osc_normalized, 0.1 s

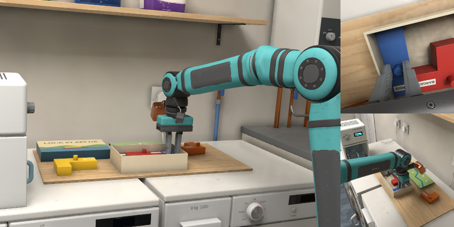R 738 -30 53, 1 0 -100, 28 96 1, 19. Base. Camera -343 864 428, 77 -62 -17, -62 -78 6

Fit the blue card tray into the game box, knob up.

[0.001, -0.003, 0.017, 0.000, 0.000, 0.000, 0.50, 0.000, 0.000, 0.000]
